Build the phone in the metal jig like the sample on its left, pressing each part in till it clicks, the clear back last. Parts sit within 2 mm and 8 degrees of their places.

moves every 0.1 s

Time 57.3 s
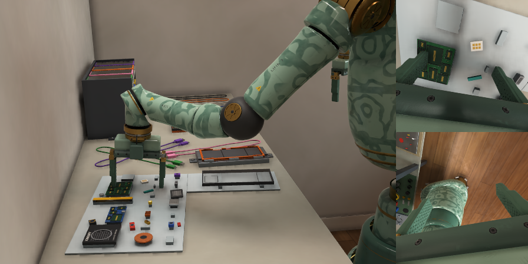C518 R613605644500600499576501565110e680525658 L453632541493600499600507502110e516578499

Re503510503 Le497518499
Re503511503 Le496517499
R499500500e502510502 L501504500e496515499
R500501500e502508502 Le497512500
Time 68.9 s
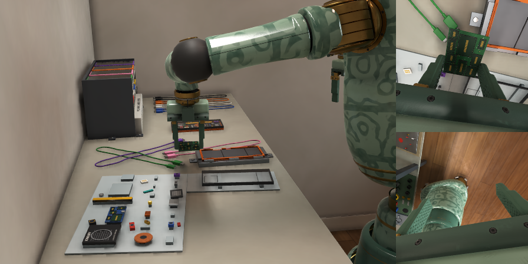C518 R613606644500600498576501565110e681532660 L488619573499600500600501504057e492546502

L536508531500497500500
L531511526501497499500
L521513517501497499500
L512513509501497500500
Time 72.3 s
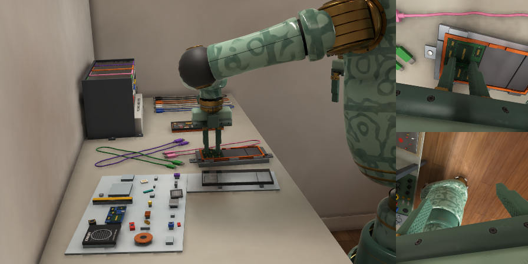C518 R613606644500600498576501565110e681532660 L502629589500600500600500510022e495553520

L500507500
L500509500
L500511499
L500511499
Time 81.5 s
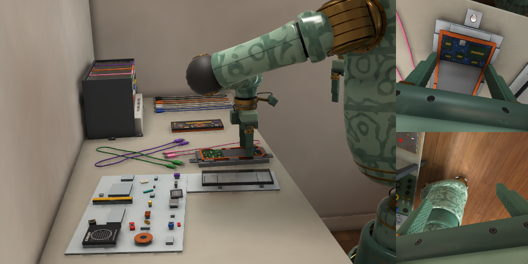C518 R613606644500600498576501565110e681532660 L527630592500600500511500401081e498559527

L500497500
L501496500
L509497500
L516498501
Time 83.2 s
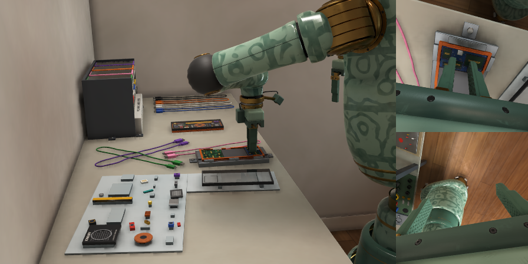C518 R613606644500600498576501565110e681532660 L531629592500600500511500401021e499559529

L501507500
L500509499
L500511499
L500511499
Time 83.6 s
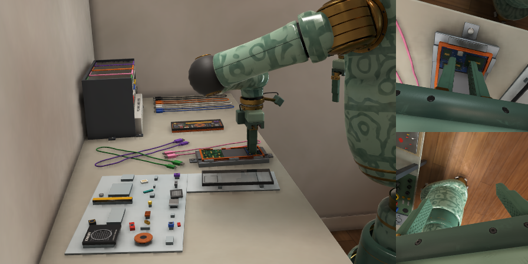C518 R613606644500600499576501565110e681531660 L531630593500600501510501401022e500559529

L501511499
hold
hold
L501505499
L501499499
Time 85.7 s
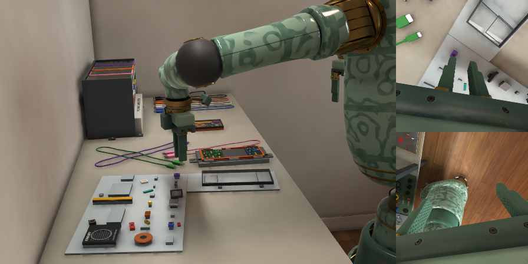C518 R613606644500600498576501565110e681532660 L479619549500600500537500407021e495544482

L462506469500494500500
L463509470500494501500
L468513474500494501500
L475516479500494500500
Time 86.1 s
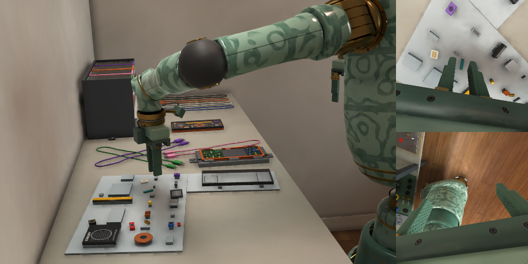C518 R613606644500600498576501565110e681532660 L464624537500600500546500411021e497543477

L484517487500494500500
L492515493500494501500
L497508498
hold
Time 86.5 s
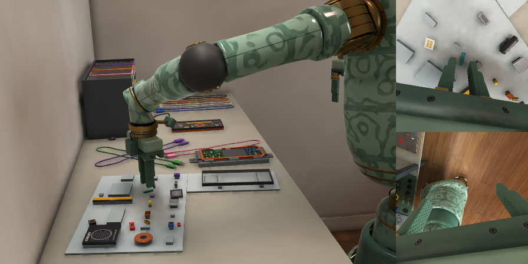C518 R613606644500600498576501565110e681532660 L460629534500600500551500414021e497545478

hold
L501500499
L500501499500500500495
L500506500
L501510500
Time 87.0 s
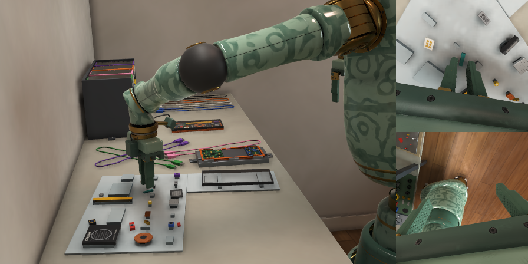C518 R613606644500600498576501565110e681532660 L460630534500600500551500414016e497546478

L501509500
L500507500
hold
hold
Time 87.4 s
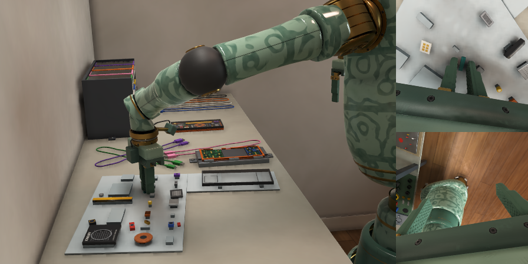C518 R613606644500600498576501565110e681532660 L460633534500600500551500414016e497547479

hold
L500500500500500500490
hold
hold
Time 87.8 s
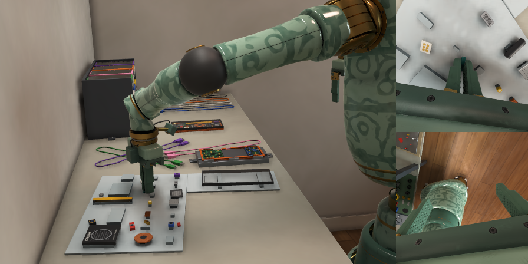C518 R613606644500600498576501565110e681532660 L460633534500600500551500414006e497547479

L501500500500500500497
hold
hold
L500498500500500500505
L500494500
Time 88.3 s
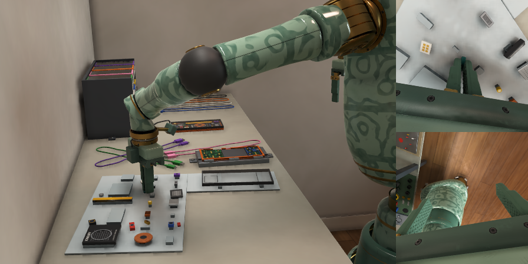C518 R613606644500600498576501565110e681532660 L460633534500600500551500414006e497547479

L504487504
L510481512500502500500e498491501
L516478523500504500500
L522479532500506500500
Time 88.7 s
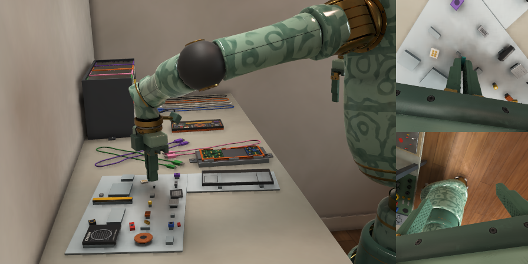C518 R613606644500600498576501565110e681531660 L464626540500600500549501413006e496544480

L526484537500506500500
L527487538500506500500
L529490540500507499500
L529493540500507499500
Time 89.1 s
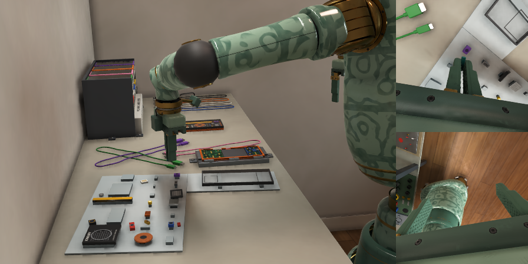C518 R613606644500600498576501565110e681531660 L476620557500600500540500408006e494545489

L528495540500507500500
L528497540500507500500
L529499540500507500500e498503536
L529500540501506500500
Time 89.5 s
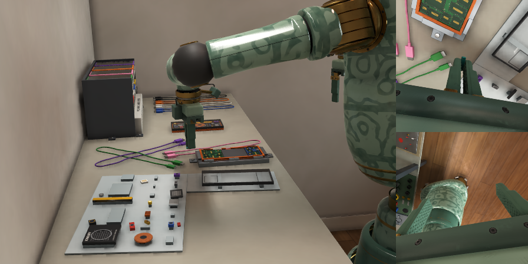C518 R613606644500600498576501565110e681531660 L488619575500600500530500405006e492548504

L528502541501506500500
L528505540500507500500
L527507537500507500500
L524510533501507500500
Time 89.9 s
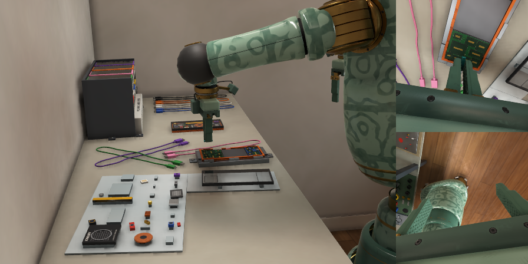C518 R613606644500600498576501565110e681531660 L499620590500600500521500402006e495551521

L517512524501506500500
L511513515501506500500
L505510507500505500500
L502504502
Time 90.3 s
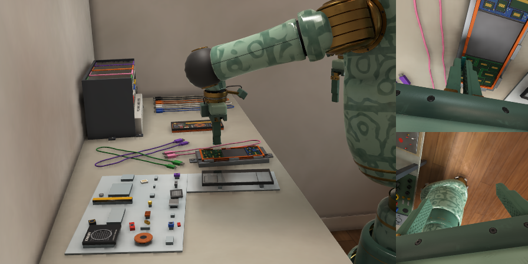C518 R613606644500600498576501565110e681531660 L506626600500600500511500401006e498555529

hold
hold
hold
hold
L500503500
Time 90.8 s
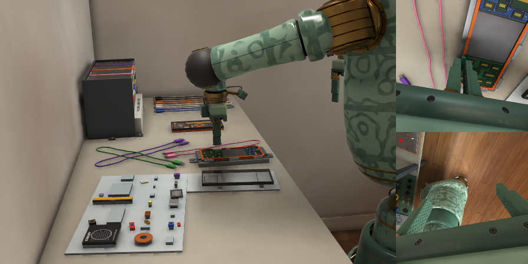C518 R613606644500600498576501565110e681531660 L506626600500600500511500401006e498555529

L500506500500501500500
L500507500
L500506500
hold
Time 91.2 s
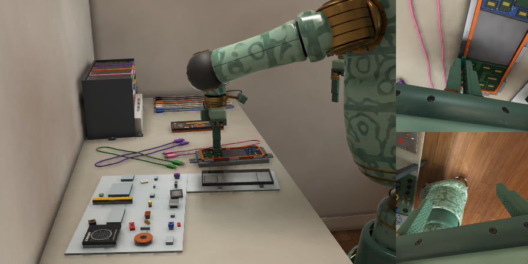C518 R613606644500600498576501565110e681532660 L506629600500600500510500400006e499557530

L500501500
hold
L500500500501500500510
L500500499501500500506
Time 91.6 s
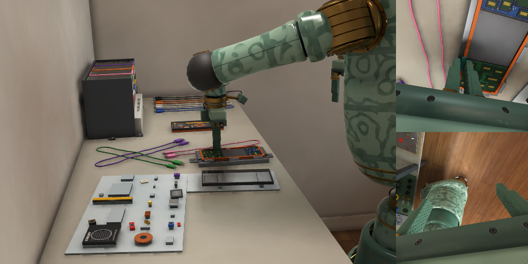C518 R613606644500600498576501565110e681531660 L506630600500600501510501400016e499557530

hold
hold
L500499500
L500497500
L500495500
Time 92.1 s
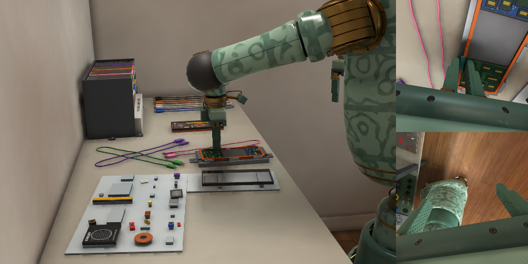C518 R613606644500600498576501565110e681532660 L506629600500600501510501400012e499557529

L501496502
L501498503
hold
L500499501
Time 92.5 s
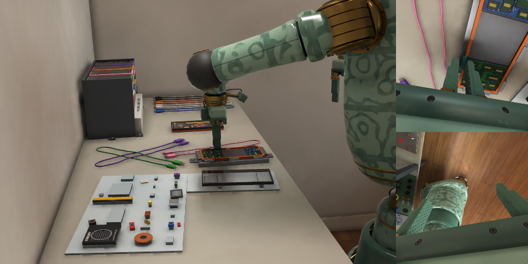C518 R613606644500600498576501565110e681531660 L506628601500600501510501400012e499557530

L500499500500500500488
hold
hold
hold
hold
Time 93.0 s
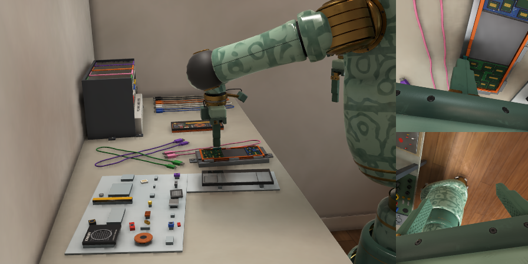C518 R613606644500600498576501565110e681531660 L506628601500600501510501400000e499556530

L500502500
L500504500
L501505500
L501506499
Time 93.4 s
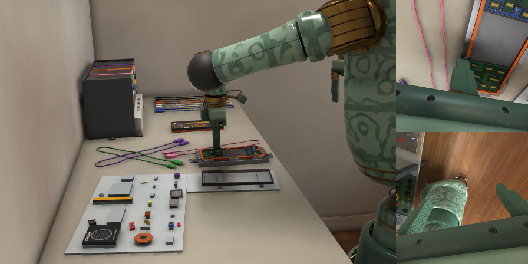C518 R613606644500600498576501565110e681531660 L506629601500600501510501400000e499557530

L500507499
L500509499
L500509499
hold
hold
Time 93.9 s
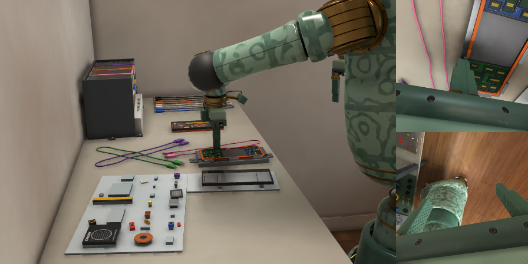C518 R613606644500600499576501565110e681531660 L506630601500600501510501400000e499558530

L500504499
L500498499
L500493499
L500489497500499501500
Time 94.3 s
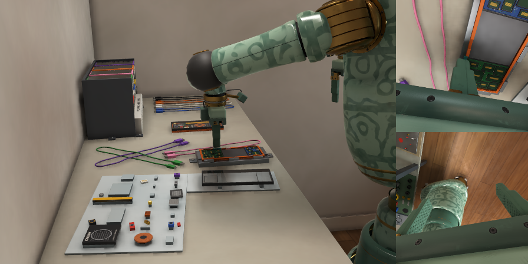C518 R613606644500600498576501565110e681532660 L506628601500600500510500400000e499557530

L498488486500496501500
L494489473500492500523
L491490462500487499500
L490490456500484500500
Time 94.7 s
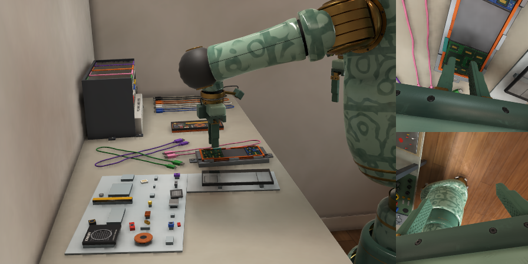C518 R613606644500600498576501565110e681531660 L503623588500600501525501403023e495553520

L490490453500482500500
L490491452499482499500
L489493452499482499500
L489494451499482500500
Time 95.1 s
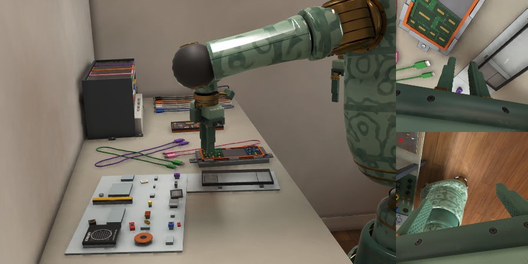C518 R613606644500600498576501565110e681532660 L498620567500600501550501414023e493548499

L490495451499482500500
L489496452500482500500
L489497452500482500500
L489498452499482499500
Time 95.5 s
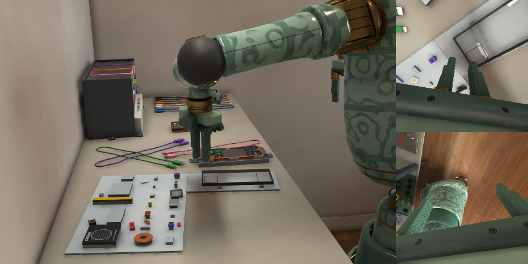C518 R613606644500600498576501565110e681532660 L493618546499600501572501430023e496542478

L489499452499482499500
L489499452500482500500
L490500453500482500500
L489501452499482500500
